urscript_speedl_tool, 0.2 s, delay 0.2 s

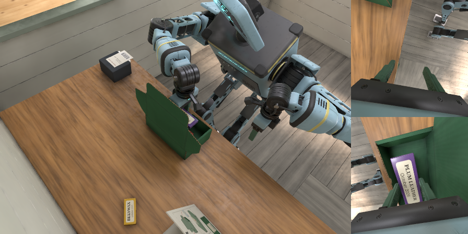R 80 804 612, 0 100 1, -70 1 -71, 49. L 383 813 541, 0 100 0, 71 0 71, 74. Base. Camera 939, 6 81 59, 100 -7 0

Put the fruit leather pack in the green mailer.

speedl(in_tool([-0.001, 0.001, 0.131, 0.00, 0.00, 0.04]), a=5) # right
rq_move(164) # right
speedl(in_tool([0.000, 0.000, 0.000, 0.00, 0.00, 0.00]), a=5) # left
rq_move(84) # left
set_base([0.000, 0.000, 0.00])
